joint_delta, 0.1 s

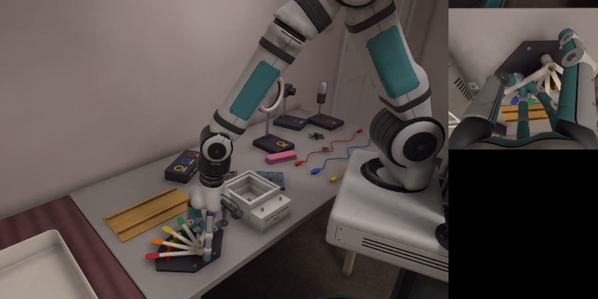R joints -28 23 126 -4 25 18, 456 208 49, 11 3 -99, 96 24 12, 8, tips 0 -12 146, 89 -29 145, 7 10 145, -7 10 146, -89 -29 145. Torso joints 608. Base. Camera 119 756 611, 41 -79 -46, -89 -46 0

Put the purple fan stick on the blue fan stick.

R493492526456450549498t500499500i500500500m500501500r500501500l500500500
